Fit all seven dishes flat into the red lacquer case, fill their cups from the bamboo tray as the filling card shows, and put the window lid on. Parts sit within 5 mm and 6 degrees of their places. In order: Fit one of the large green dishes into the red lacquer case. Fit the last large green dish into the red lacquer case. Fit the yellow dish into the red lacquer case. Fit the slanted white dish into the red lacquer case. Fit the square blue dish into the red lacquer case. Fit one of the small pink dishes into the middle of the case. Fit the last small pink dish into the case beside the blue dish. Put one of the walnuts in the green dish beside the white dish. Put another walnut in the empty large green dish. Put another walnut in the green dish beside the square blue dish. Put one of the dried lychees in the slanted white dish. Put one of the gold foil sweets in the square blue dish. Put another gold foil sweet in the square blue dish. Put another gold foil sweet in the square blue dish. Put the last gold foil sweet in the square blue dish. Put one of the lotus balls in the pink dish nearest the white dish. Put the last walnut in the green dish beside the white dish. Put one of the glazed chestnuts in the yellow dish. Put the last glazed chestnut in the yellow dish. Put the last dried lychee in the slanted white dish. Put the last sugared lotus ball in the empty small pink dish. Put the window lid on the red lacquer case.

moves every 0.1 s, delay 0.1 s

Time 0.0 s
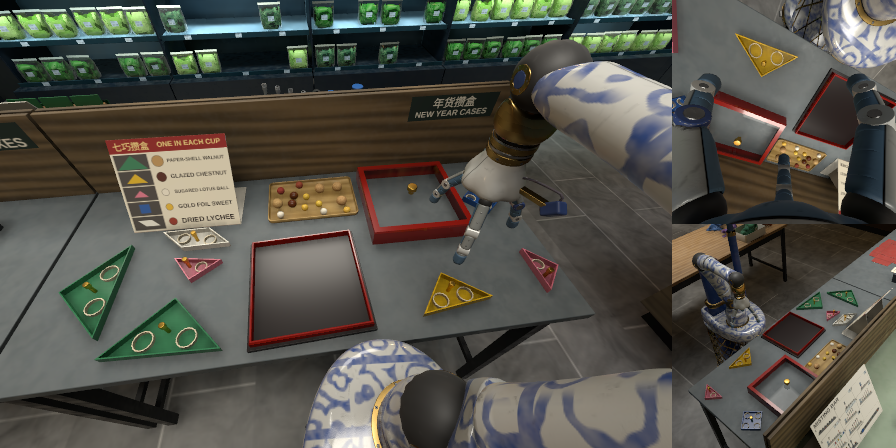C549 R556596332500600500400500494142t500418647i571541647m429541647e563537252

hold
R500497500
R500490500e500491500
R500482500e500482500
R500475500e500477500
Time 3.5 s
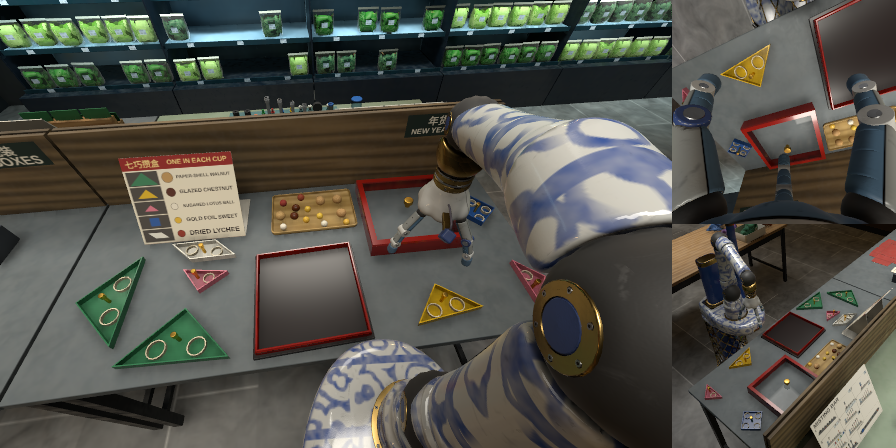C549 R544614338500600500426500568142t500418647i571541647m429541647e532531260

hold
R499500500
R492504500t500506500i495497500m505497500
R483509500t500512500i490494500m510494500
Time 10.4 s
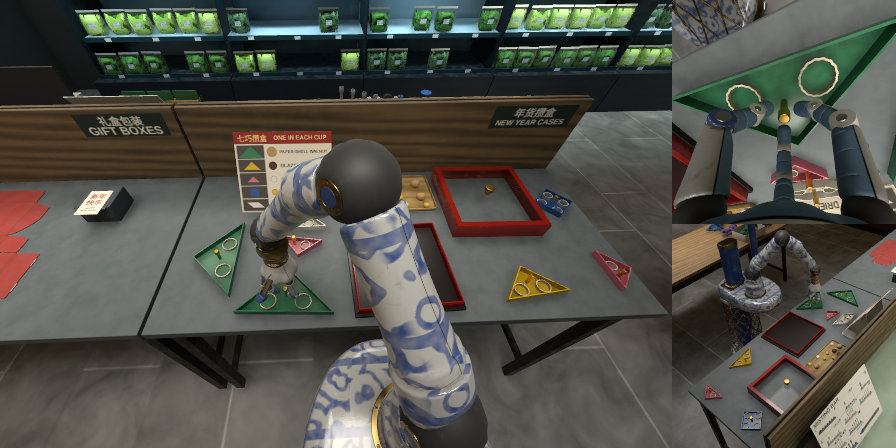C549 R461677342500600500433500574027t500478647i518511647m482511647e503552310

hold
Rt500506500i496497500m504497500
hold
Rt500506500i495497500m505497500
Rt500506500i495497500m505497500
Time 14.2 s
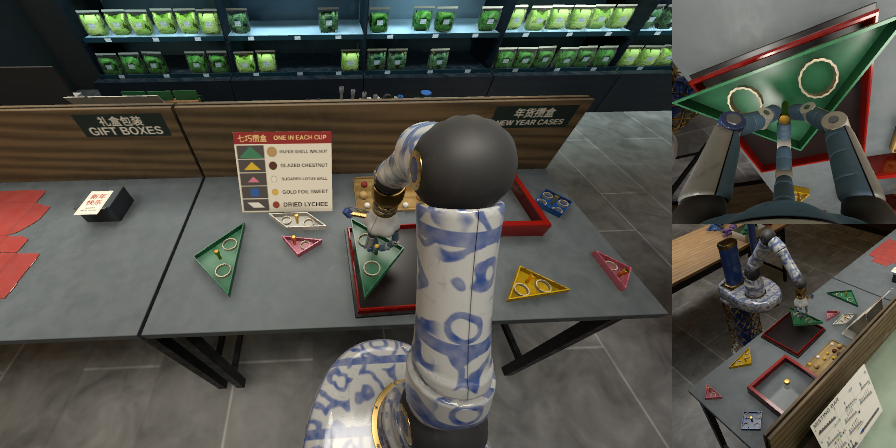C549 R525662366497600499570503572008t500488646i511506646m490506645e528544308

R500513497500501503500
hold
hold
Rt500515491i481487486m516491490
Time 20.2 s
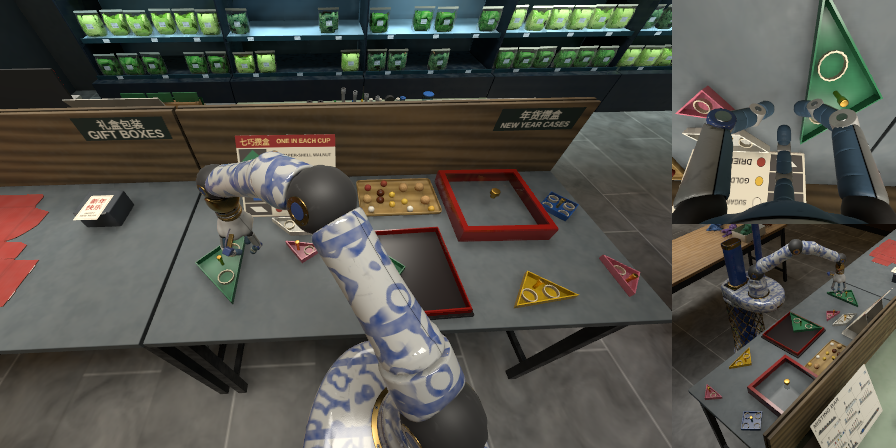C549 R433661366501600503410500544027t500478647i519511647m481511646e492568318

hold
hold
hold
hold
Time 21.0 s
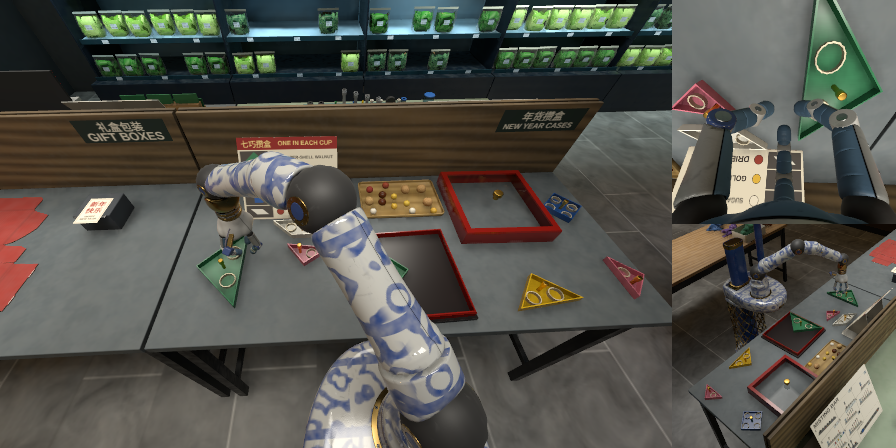C549 R432661366501600503410499544027t500478647i519511647m481511646e492568319

R490500500500492500500
R481500500501486500500
R474500500502480501500
R467501499502473501500
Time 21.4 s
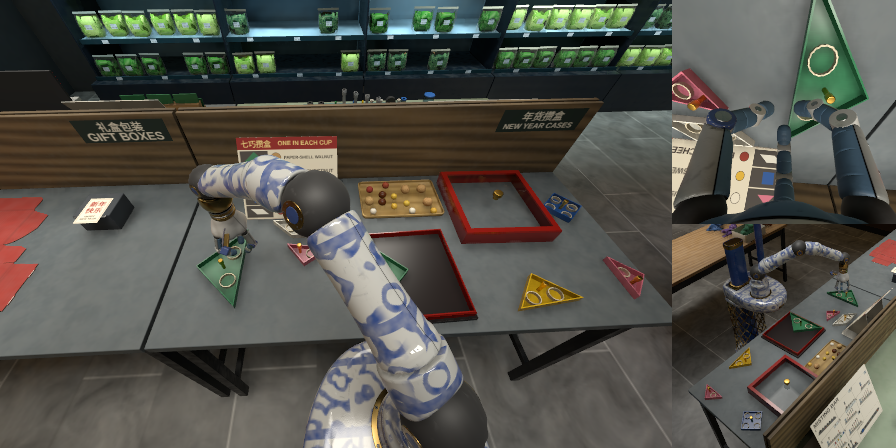C549 R425661367500600505403499526027t500478647i519511647m481511646e488572319

R463502500501470501500
R465506500501473501500
R471512500502478501500
R483514500502486501500
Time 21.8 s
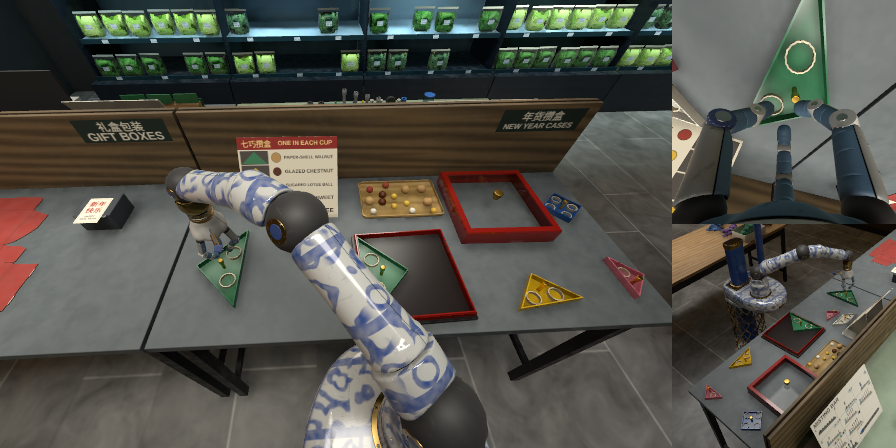C549 R411664366497600505401498488027t500478647i519511647m481511646e480583320

R492514500
R498508500
R500503500500500500500
hold
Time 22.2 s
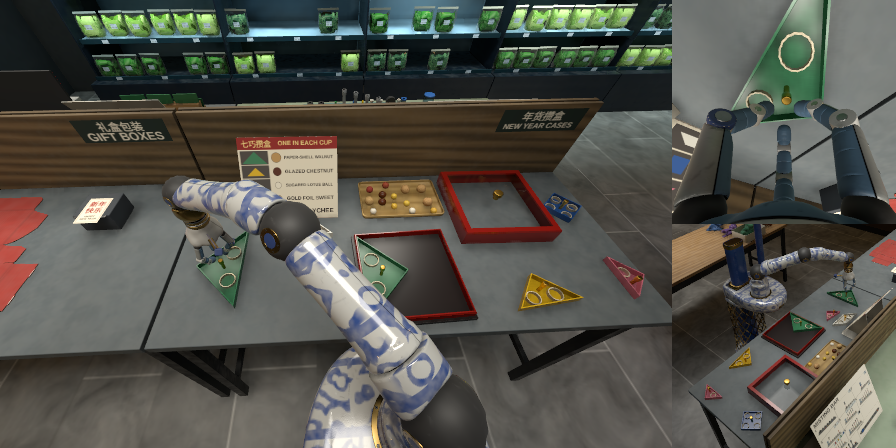C549 R409668367496600506402498482027t500478647i519511647m481511646e478586320

hold
hold
R500505498
R500511497
R500516496
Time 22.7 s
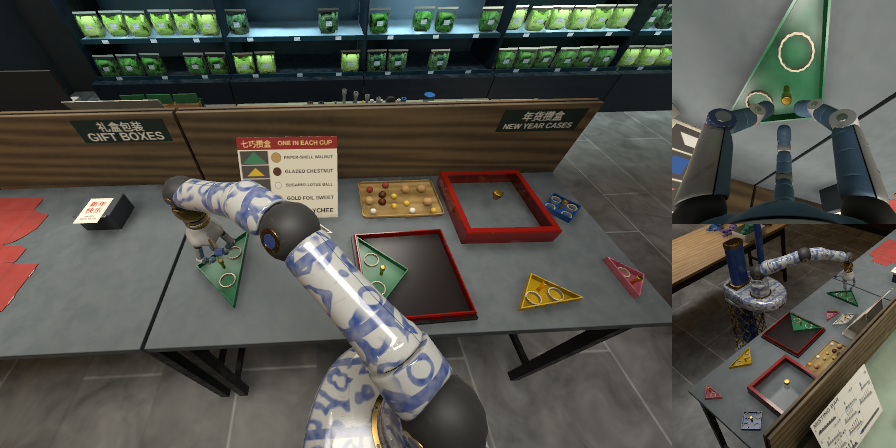C549 R409669366497600506402498482027t500478647i519511647m481511646e478587321

R500517497500500501500
R500515498
R500511499
R500506500
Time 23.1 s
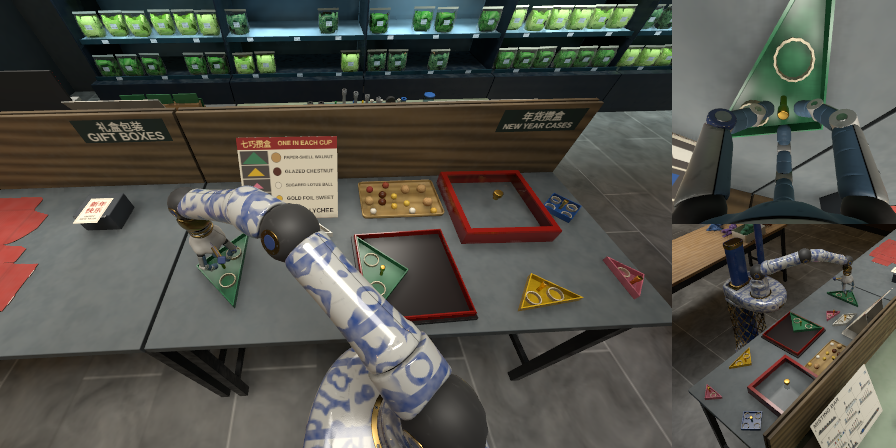C549 R409676365496600506402497482027t500478647i519511647m481511646e478589321

hold
hold
hold
Rt500503500i497498500m502499500
Rt500508500i492496500m507496500
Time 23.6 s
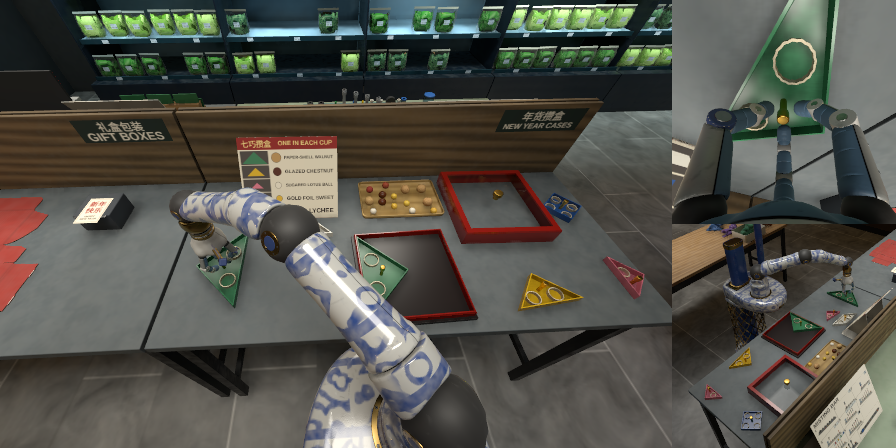C549 R409677365496600506402497482027t500478647i519511647m481511646e478589321

Rt500505500i495497500m509495500
Rt500505500i495497500m504498500
Rm502499500
Rt500506497i492495496m507496496
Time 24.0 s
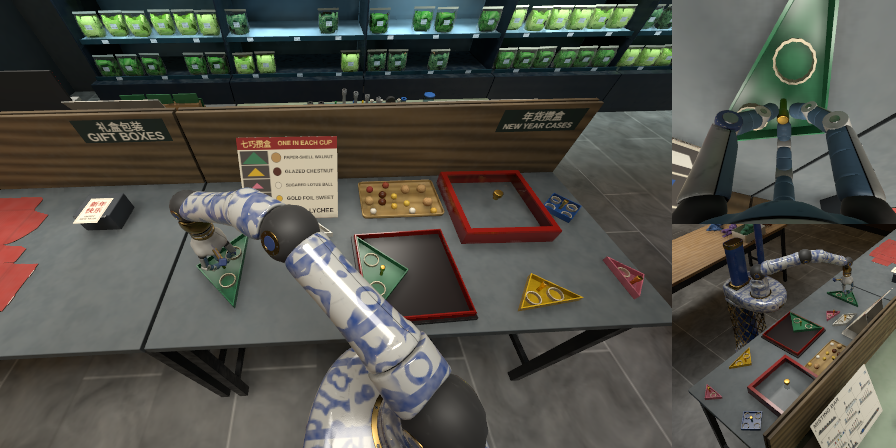C549 R409677365496600506402497482013t500485647i513507647m487508647e478589321

Rt500509495i488493493m512493493
Rt500508496i490494494m510494494
R500498500t500509496i489494493m511493493
R500491500t500510495i487493492m513492492
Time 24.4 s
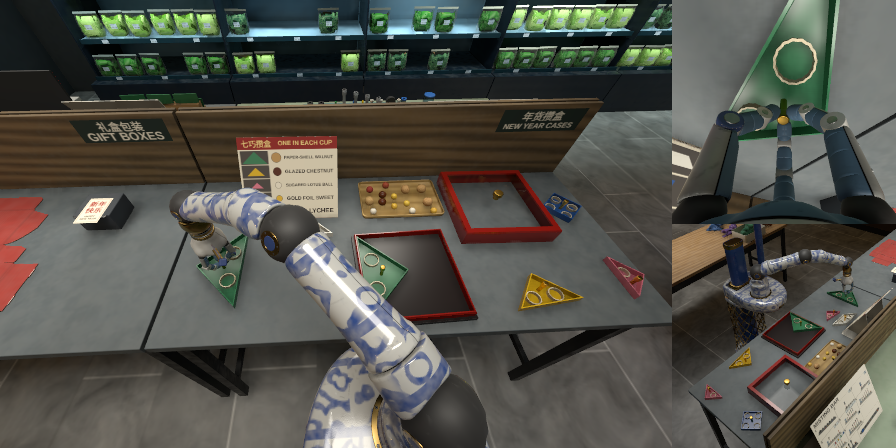C549 R409677365496600506402497482009t500487646i510506646m489507646e478589321

R500481500
R501468500
R503459499t500511494i487492492m514492492
R517461497500505500500t500513493i485491490m516491490
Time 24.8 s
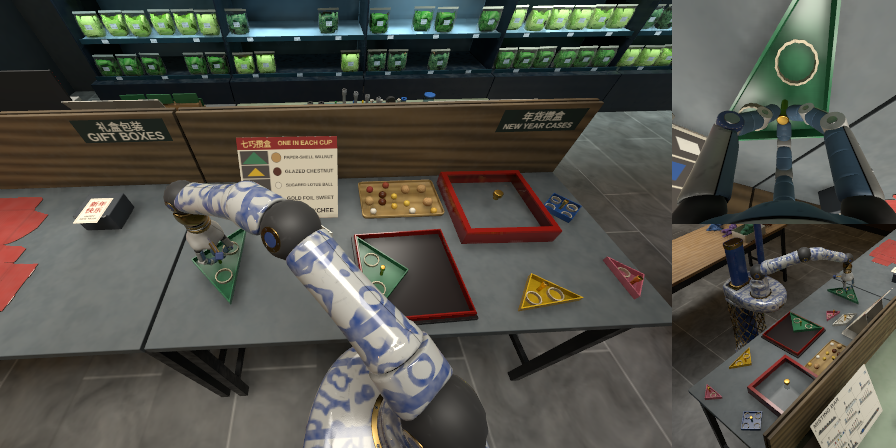C549 R409665365495600506402497482009t500487646i510506646m489507645e480583320

R534469494500511500500t500515492i483490488m517490488
R551482491499516500500i482490488m518489488
R560492489499518499500
R565499489499520499500t500515491
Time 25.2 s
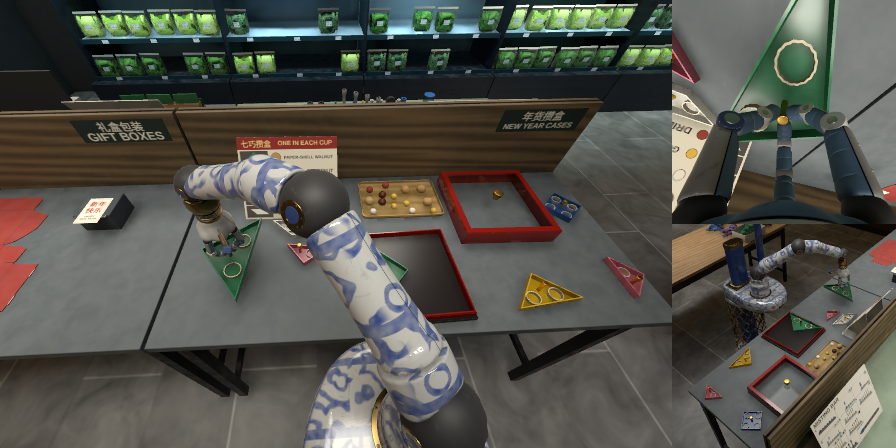C549 R428657362496600507400496502008t500487646i510506645m490506645e493564317

R565500488499520499500
R566500488499520499500
R564499488499520499500
R565499488499520500500
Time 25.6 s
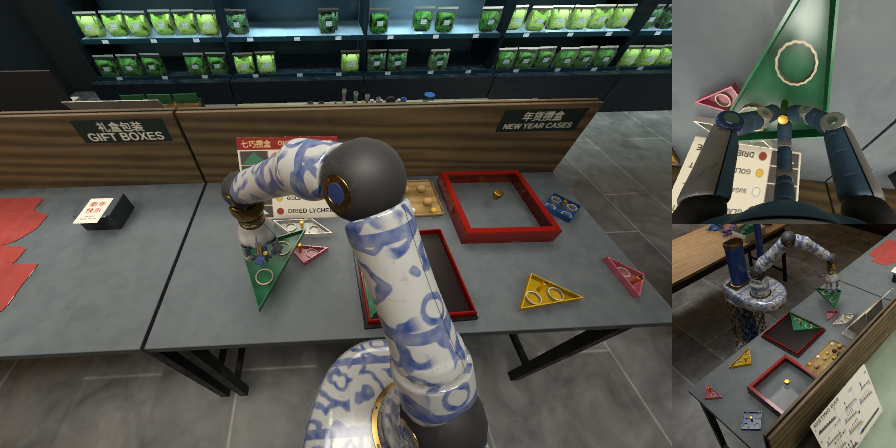C549 R454657357499600508405496530008t500487645i510506645m490507645e507550309

R564500489499520500500
R565500488499520499500m516488489
R565500488499520499500
R565500488499520499500
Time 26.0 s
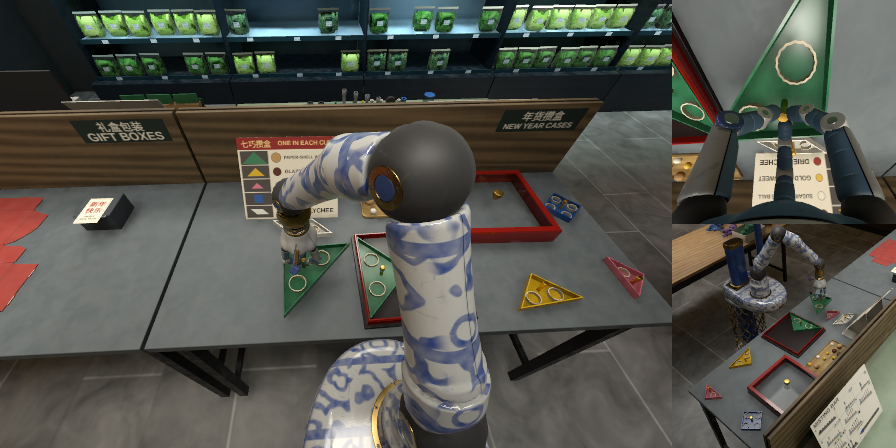C549 R481657352500600508417496556008t500487645i509506645m491507645e519541299

R565500488499520499500
R565499489499520499500
R564499489499520499500
R564500488499520499500
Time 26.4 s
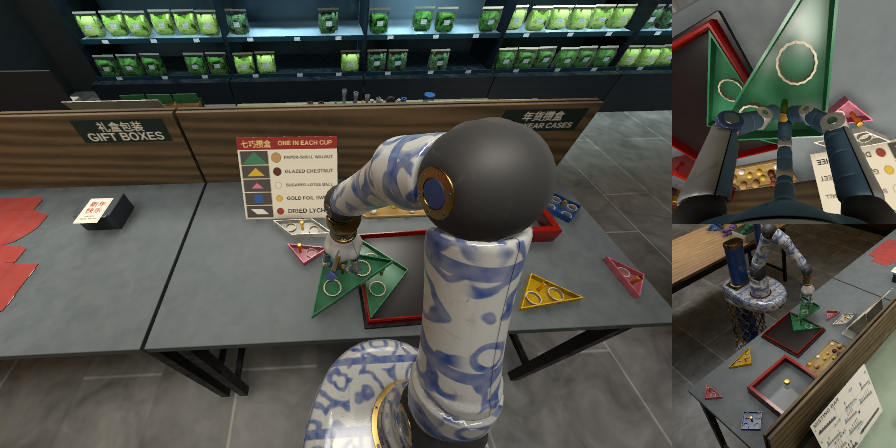C549 R508657347502600507436496577008t500487645i509506645m490507645e527536291

R564500488500520499500
R565500488500520499500t500516492i484488489m515487489
R564499489500519499500
R560499490499518499500
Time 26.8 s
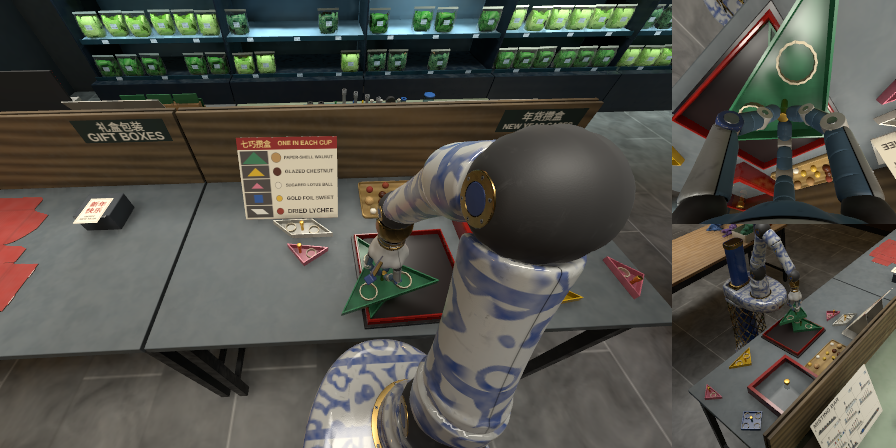C549 R534657343504600506460496592008t500486646i509506645m490506645e533534285

R553500490499517499500
R540500493500513499500
R527499495500508499500
R513499498
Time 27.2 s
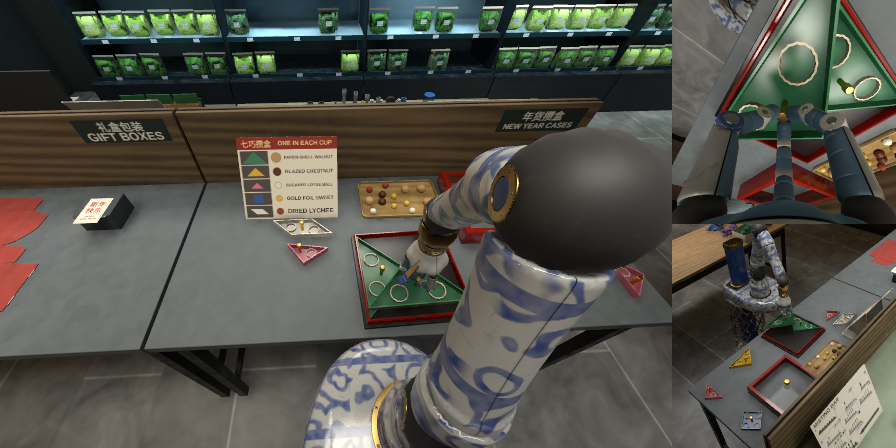C549 R551658339505600505478496598008t500486646i509506645m490506645e537534284

hold
hold
R500499500t500517490i485488489
hold
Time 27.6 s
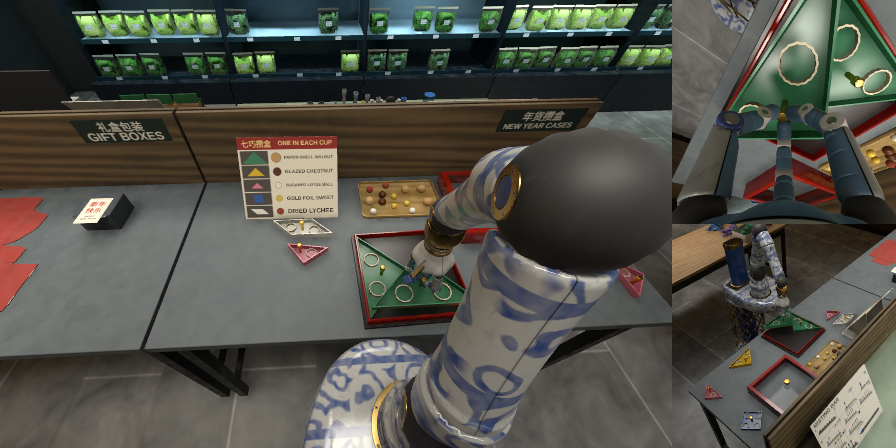C549 R552658339505600505479497598008t500486646i509506645m490506645e537534284

hold
R500499500500501500500
hold
hold
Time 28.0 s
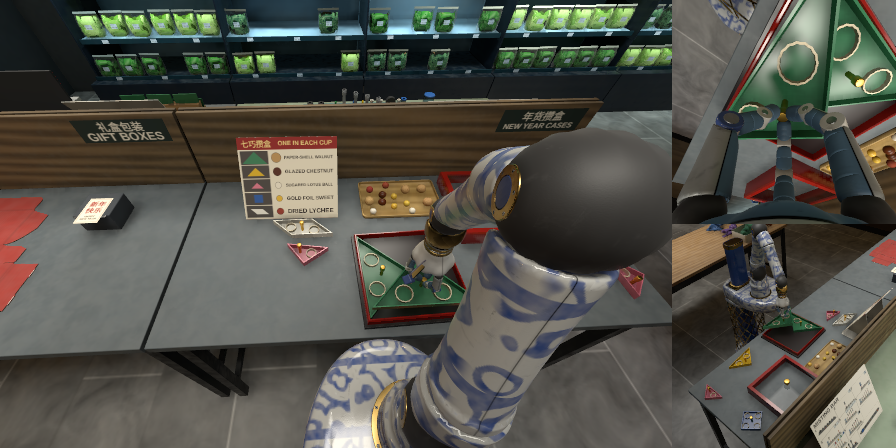C549 R552657339505600505480497598008t500486646i509506645m490506645e537534284

R500507501496499501500
R500515502492498501500
R499520503491497501500
R499518502492497501500
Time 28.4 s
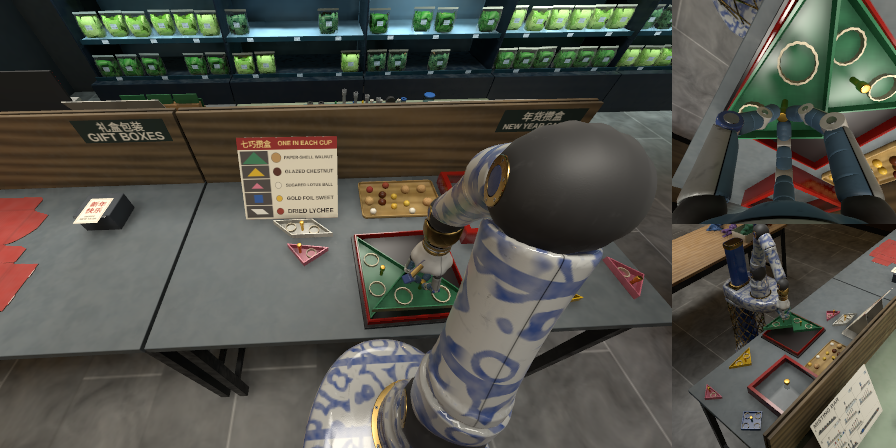C549 R552663339504600496477505597008t500486646i509506645m490506645e539537292

R499510500495498501500
R500503500i486487489m515488489
hold
hold
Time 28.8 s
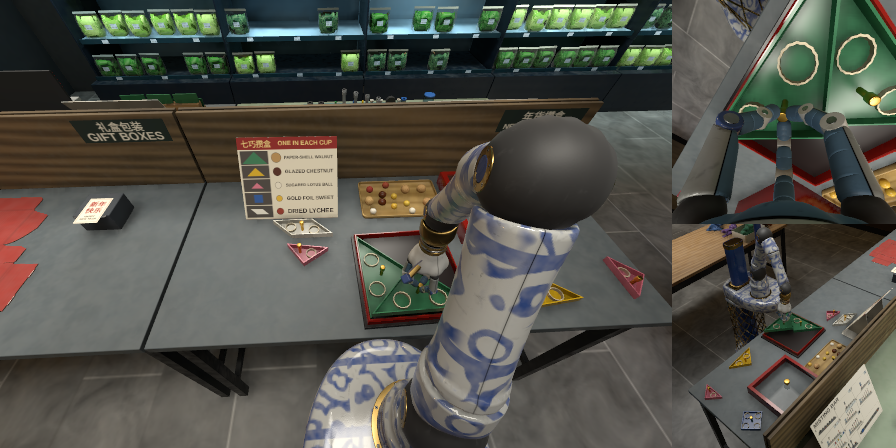C549 R552665340503600492476509597008t500486646i509505645m490506645e539539297

hold
R500500500
R500502500
R500503500t500518490i486487490m514488490
R501504500
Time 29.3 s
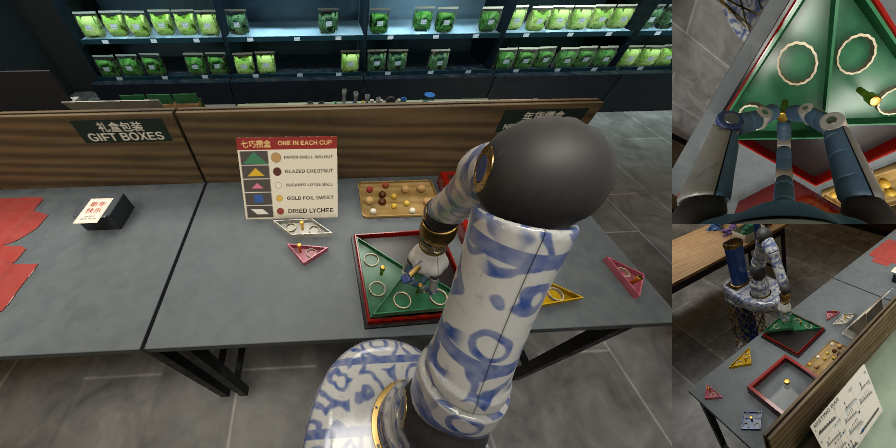C549 R552666340503600492476509597008t500486646i509505645m490506645e540539297

R500505500
R500505500
R500504500
R500504500
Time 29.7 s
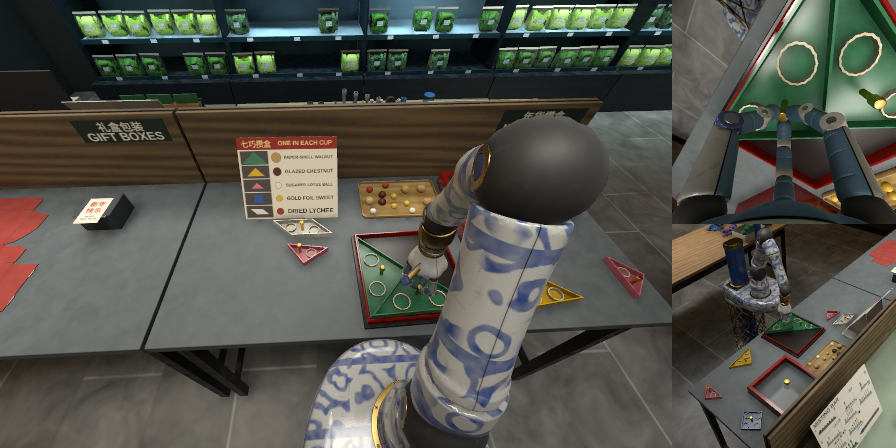C549 R552668340503600492476509597008t500486646i509505645m490506645e540540299

R500505500
R500505500
R500504499
R500504499
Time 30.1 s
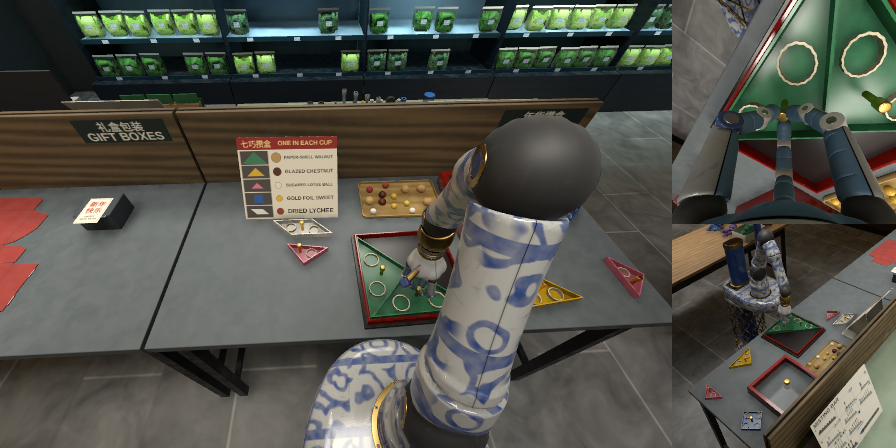C549 R552671340503600492476509597008t500486646i509505645m490506645e540541301

R500504500
R500505500
R500504500
hold
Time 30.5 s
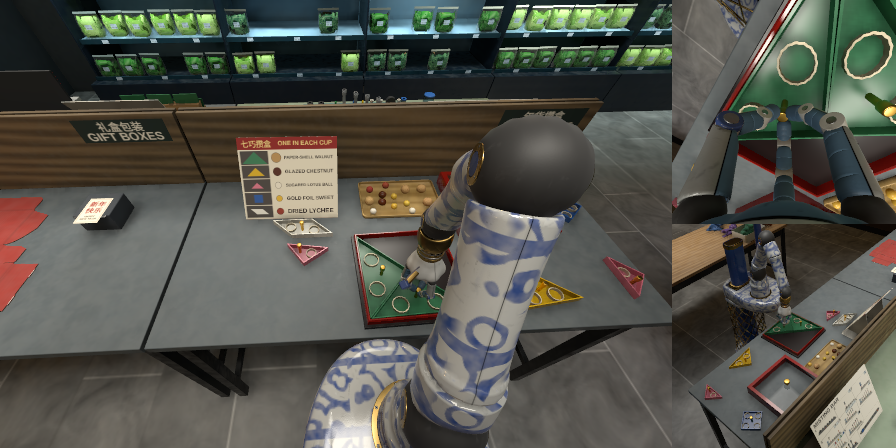C549 R552673340503600492476509597008t500486646i509505645m490506645e541542302

R500500500
Rt500518489i487487490m513487490
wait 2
Rt500510496i493493496m507494496
Rt500500501i499500500m501500500
R500499500t500499500i501500500m499500500
R500498500t500499500i501501500m499501500
R500492500t500498499i502501499m498501499
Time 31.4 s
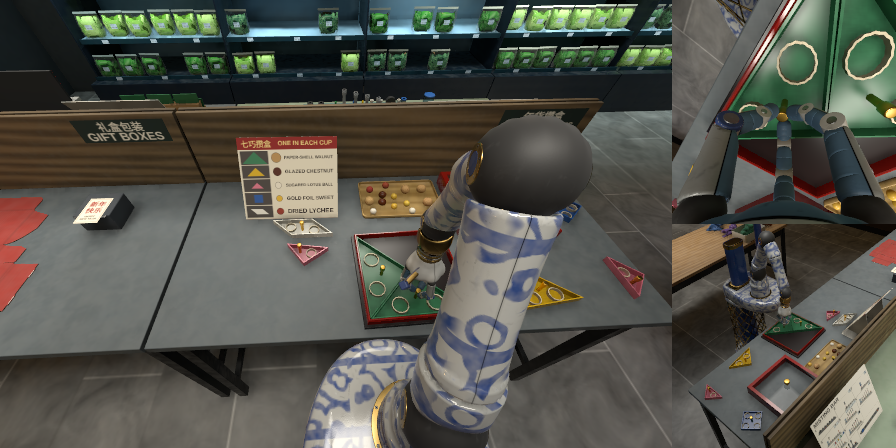C549 R552673340503600492476509597012t500484647i511506646m489507646e540541302

R503485500500501500500t500498499i502501499m498501499
R514478501500505500500t500495499i507503500m494503500
R528477502500509499500t500496500i507504501m494503501
R544484504501515498500
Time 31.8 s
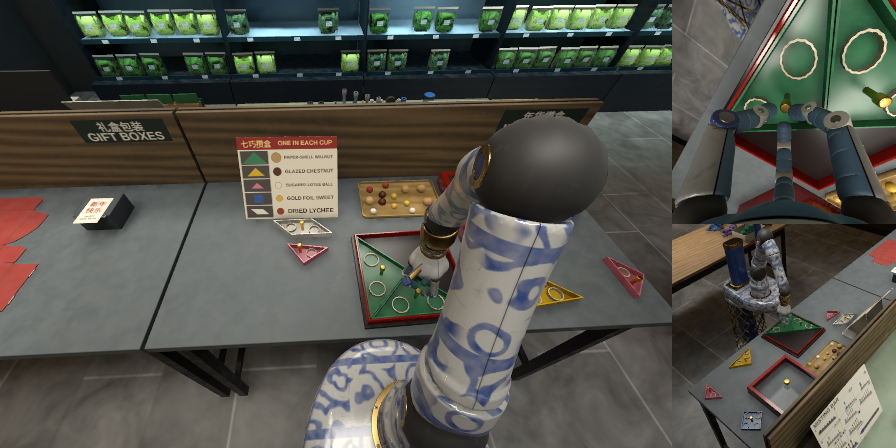C549 R556666340503600492480509598020t500480646i515508645m485509645e541539297

R555494504501519498500t500499501m497501501
R560499504501520498500t500499501
R561499504501520497500m499501501
R560499504501521496500
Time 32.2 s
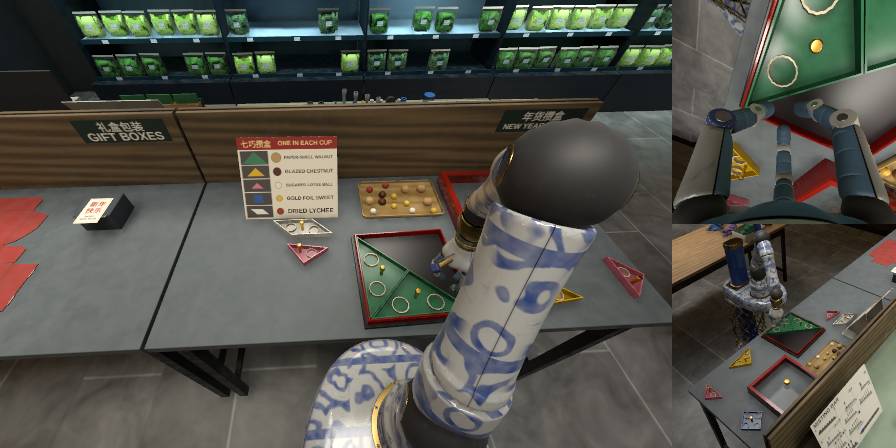C549 R578663342503600492506508600027t500478647i519511646m481510646e549542300

R561499505501521496500
R560499505501521496500
R560499505501521496500
R560499505501521496500
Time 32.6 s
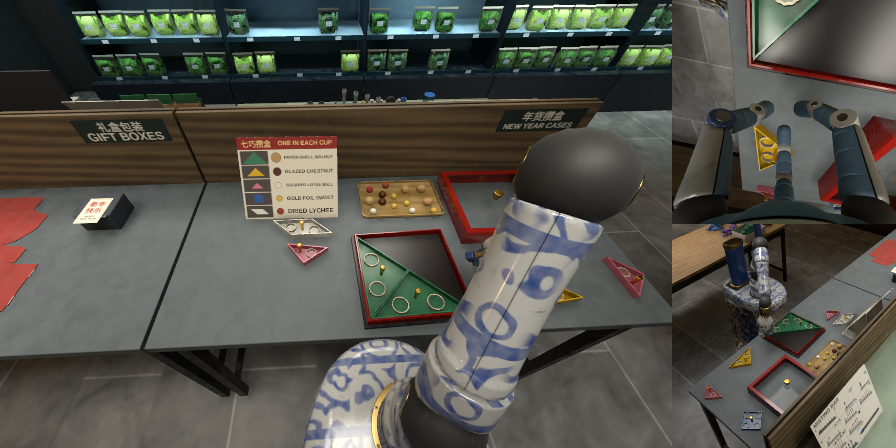C549 R603663344505600492536506593027t500478647i519511646m481511647e559548306

R560499505500520497500
R561499504500521496500
R559500505500520496500
R554504504500518496500
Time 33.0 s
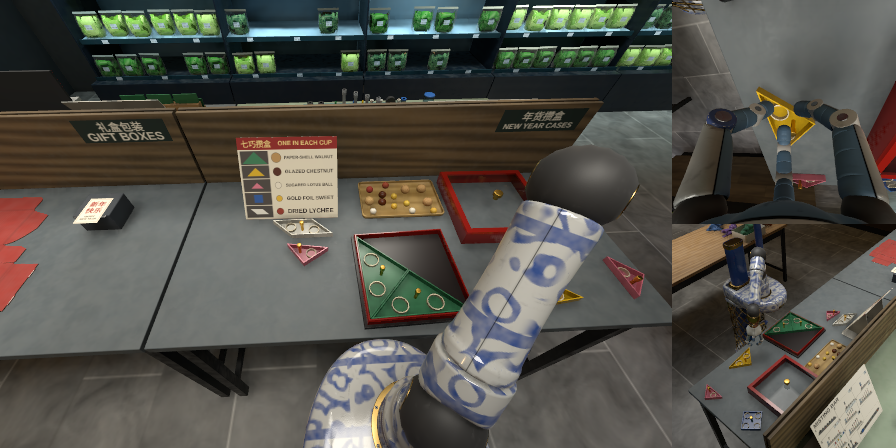C549 R628662346506599489563504578027t500478647i519511646m481511647e570559312

R544509504500515497500
R528513502500510498500
R512515502
R503510501
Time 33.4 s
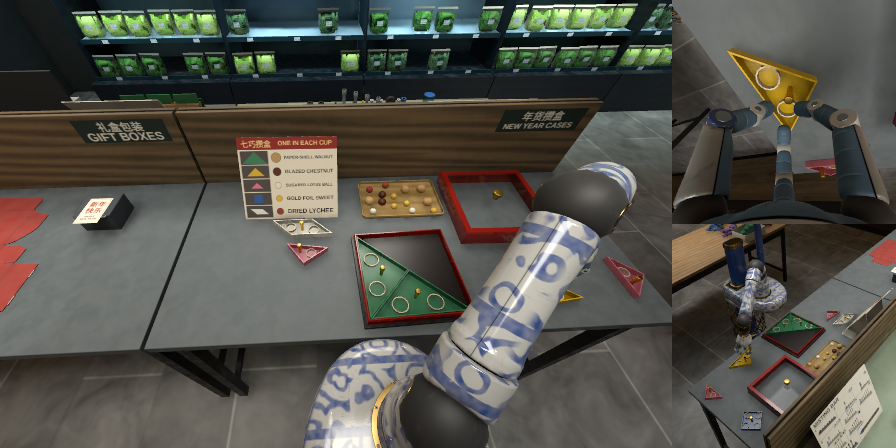C549 R644666347506599487576503565027t500478647i519511646m481511647e578569316

R500504500501500499500
hold
hold
hold
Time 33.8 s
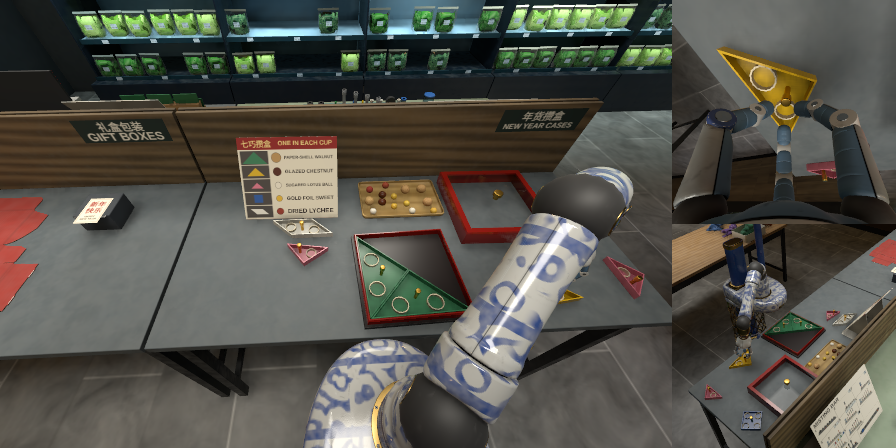C549 R644668347507599488576502565027t500478647i519511646m481511647e578569316

hold
R500505500
R501510500
R501515500
R500516500500500499500
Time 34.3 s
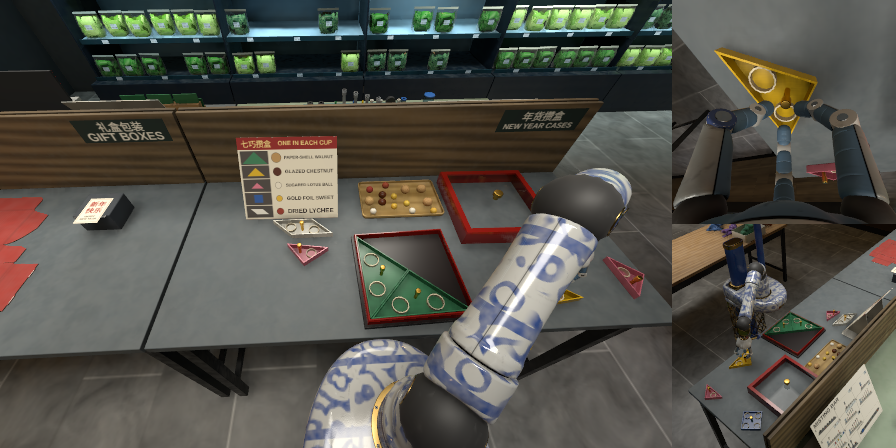C549 R645671347507599488576502565027t500478647i519511646m481511647e579571317

R500514500
R500511500
R500507500
hold
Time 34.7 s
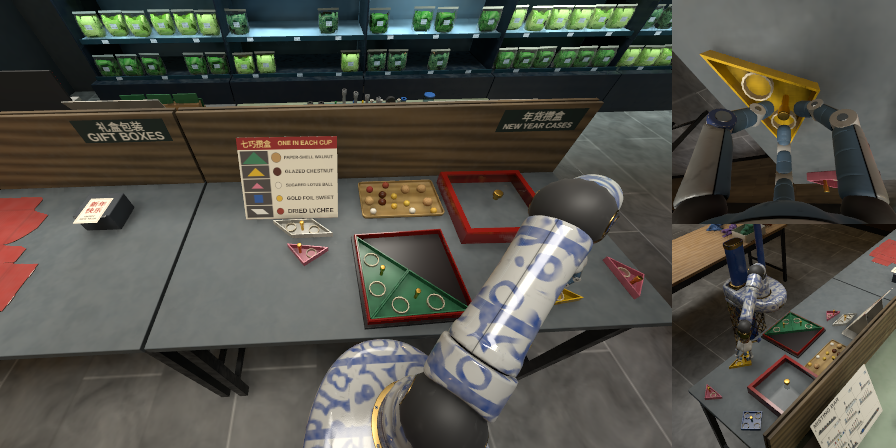C549 R645676347508599488576502565027t500478647i519511646m481511647e580573318

hold
hold
Rt500503500i498499501m503498500
Rt500506500i494496501m507496500
Ri491495500m505497500
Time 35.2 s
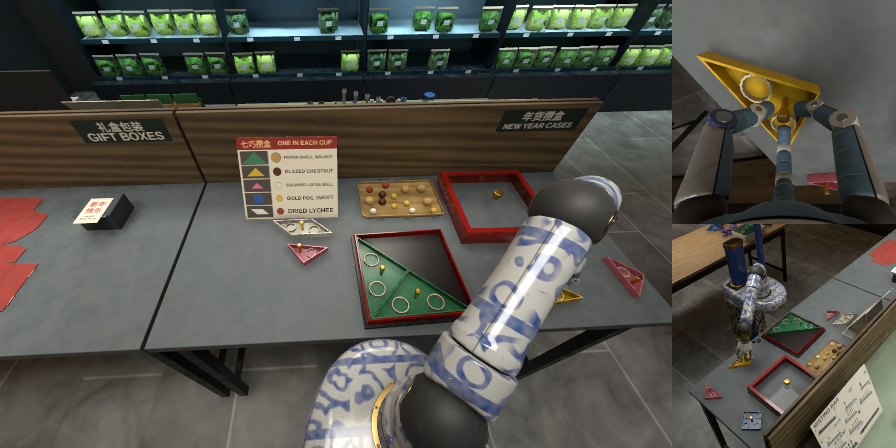C549 R645677347508599488576502565022t500481647i517510647m483510647e580573318

Rt500506500i495497500m505497500
Rt500505500i496498500m504497500
Rt500504498i494497497m506496497
Rt500507496i488493493m510494494
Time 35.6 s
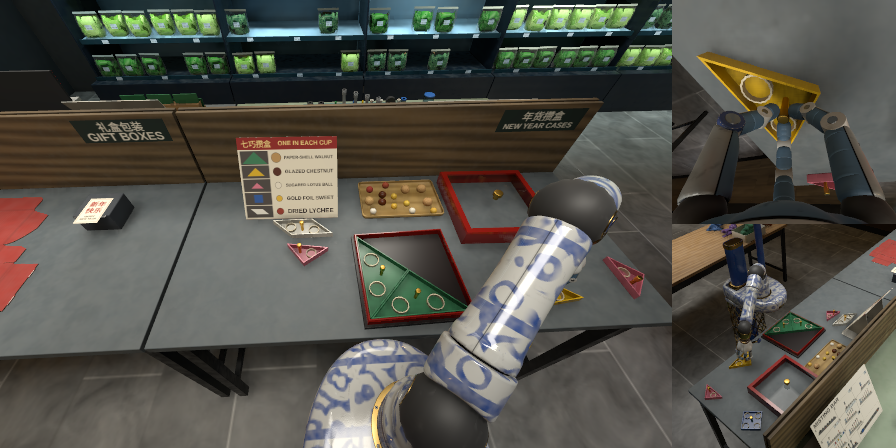C549 R645677347508599488576502565011t500486647i512507647m488507647e580573318

Rt500509495i487492492m511494493
R500498500t500509495i488492492m511494493
R500491500t500510494i487492491m512494492
R500482500m513493492
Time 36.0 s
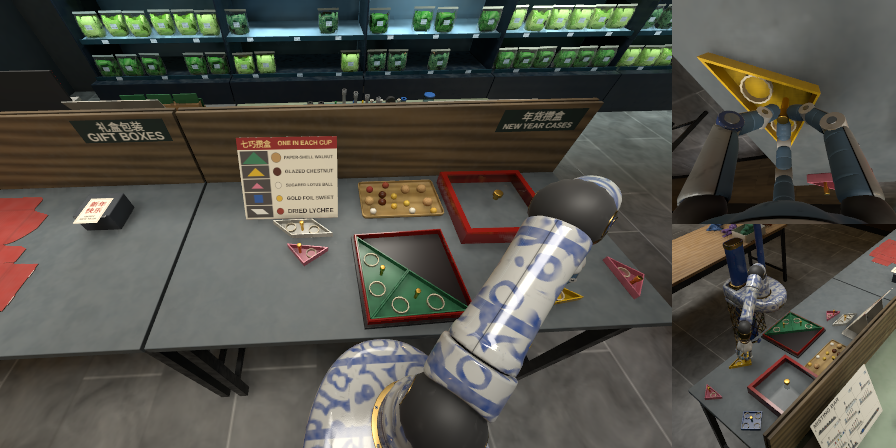C549 R645676347508599488576502565009t500486646i510506646m489506646e580572318

R500470499
R497462501500501500500t500511494i486491491
R486461506500506500500t500513494i484490490m515492491
R472467513499513500500t500515492i482489488m517491489
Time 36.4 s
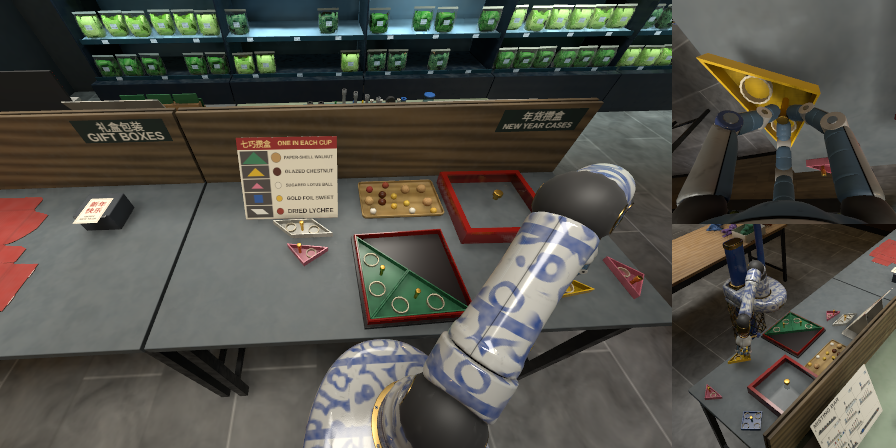C549 R643662348508599489578501562009t500486646i510506646m489506645e575566315

R457480521499519500500i481488487m518490488
R448493526499523500500
R443500528499525500500
R443501528500526501500
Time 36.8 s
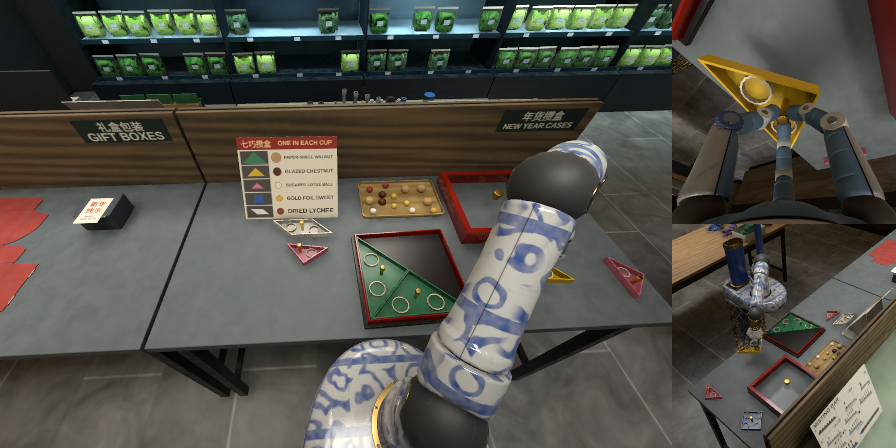C549 R622657358504599486594501535008t500487646i510506646m490506645e563561319

R443500527500525501500
R443500527500525501500
R447500525499524500500
R453501522499521500500
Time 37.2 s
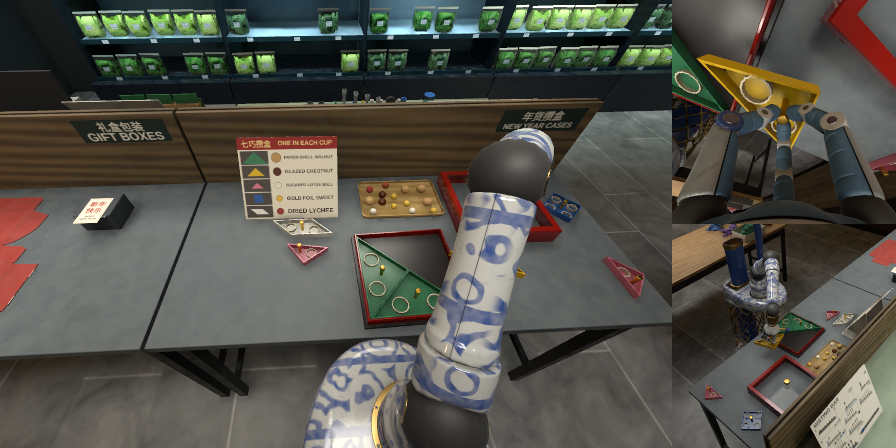C549 R599657368499599485600501501008t500487646i510506646m490506645e551560324

R465501517500516501500
R476500511500511501500
R489499505
hold
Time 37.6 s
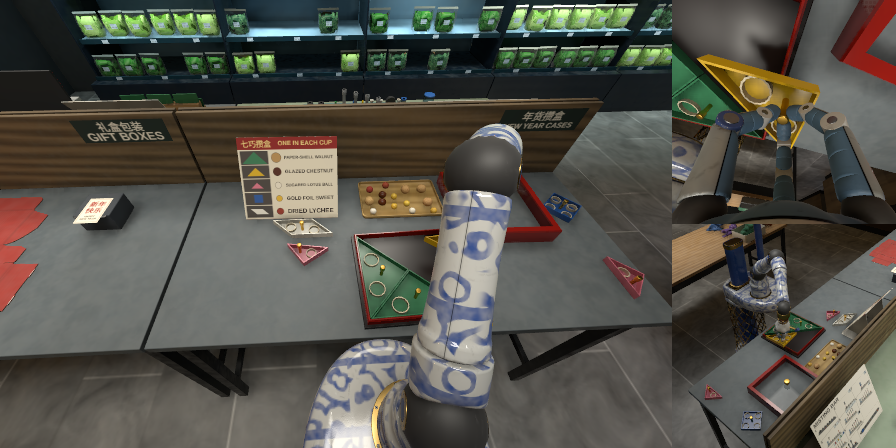C549 R588657373496599484599502484008t500487646i510506646m490506645e546561325

R500500500
hold
hold
hold
B501497500
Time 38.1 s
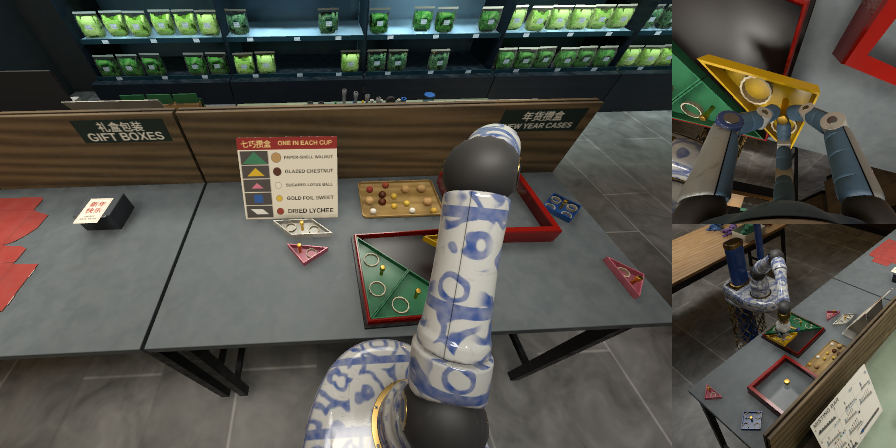C549 R588657374496599485599502484008t500487646i510506646m490506645e546561325

B501489500
B502482500
B502483500
hold
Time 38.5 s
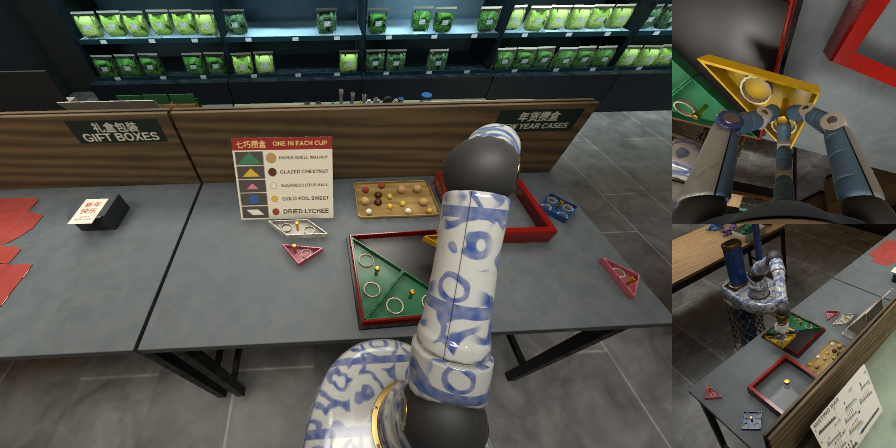C549 R588658373495599485599502484008t500487646i510506646m490506645e545561325

hold
hold
hold
R494500505
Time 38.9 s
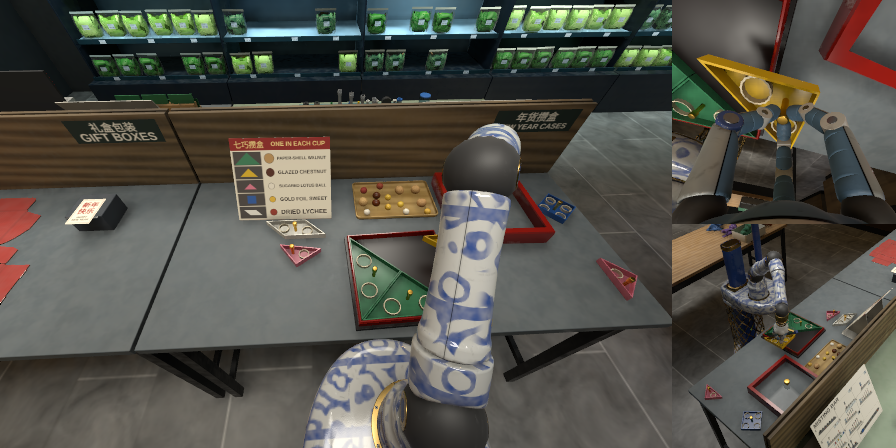C549 R588658374496599485599502484008t500487646i510506646m490506645e546561325

R484499510501501500500
R472499519501501501500
R464501525501501501500t500516491i482487487m517491489
R462509527501501501500
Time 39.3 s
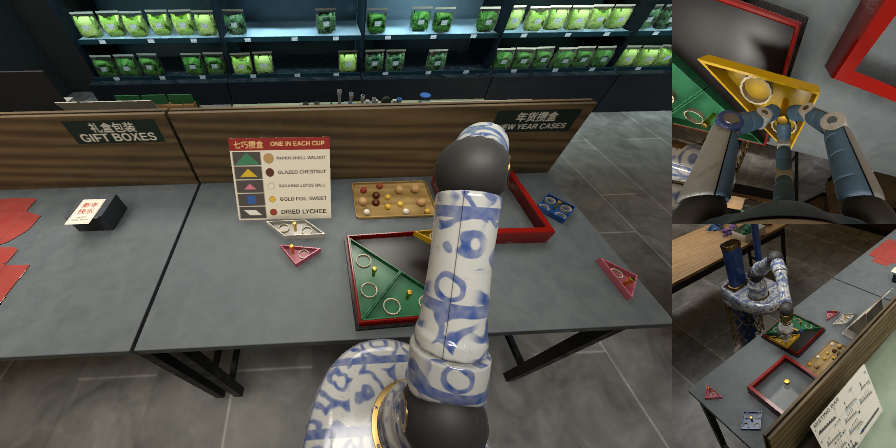C549 R578658381495599486598503483008t500487646i510506646m490506645e541562327

R465517524502502501500
R478521514
R491519506
R499511501
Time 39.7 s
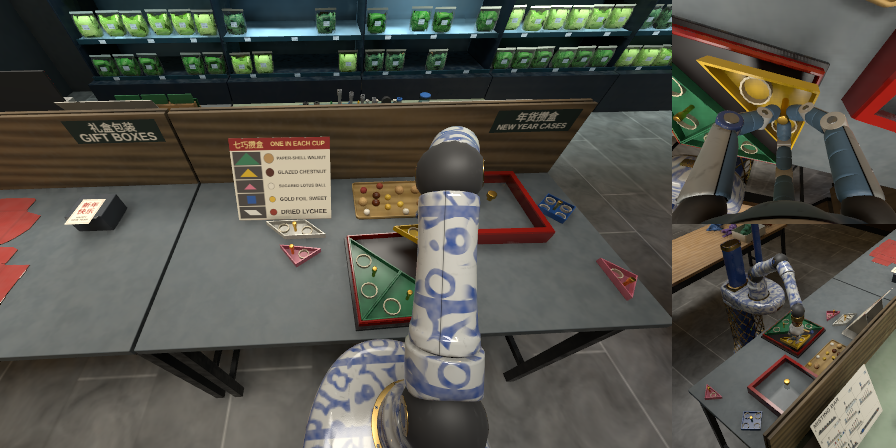C549 R568665387494599487598504481008t500487645i510506646m490506645e538567331

hold
hold
hold
R500500500
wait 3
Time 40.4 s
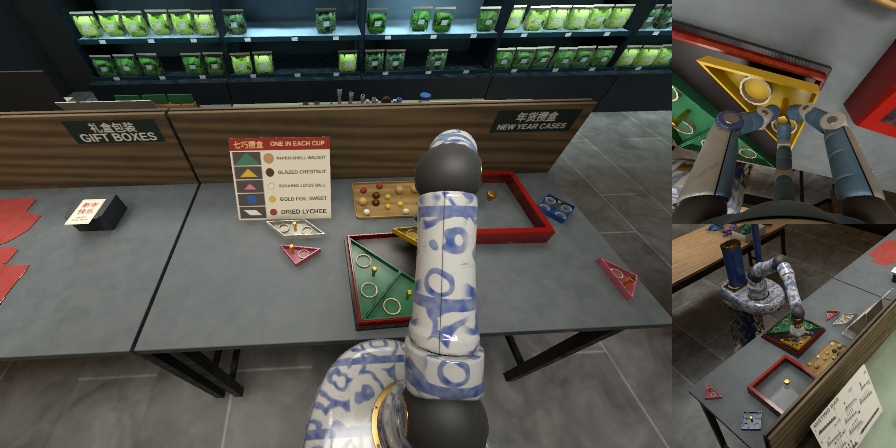C549 R568666387494599487598504481008t500487645i510506646m490506645e538567331

R501500500
R502502500500501500500
R502504500
R502505499500501499500
R501504499
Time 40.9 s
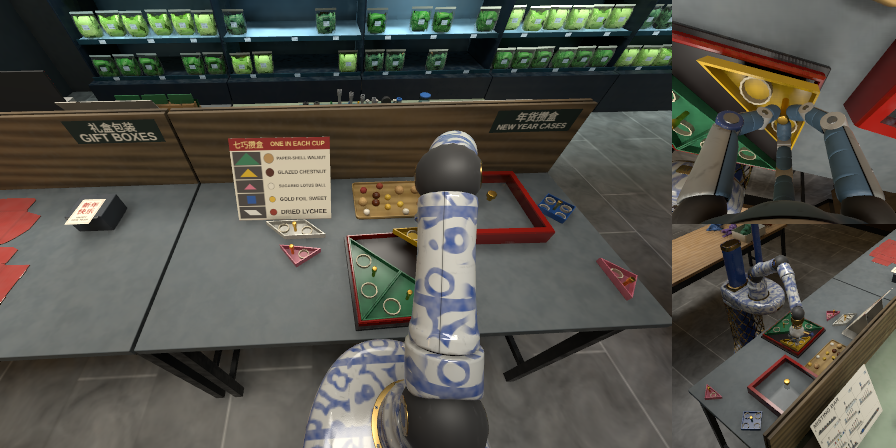C549 R569668387494599488598504480008t500487645i510506646m490506645e538568332

R500504500
R500505500
R500505500
R500505500
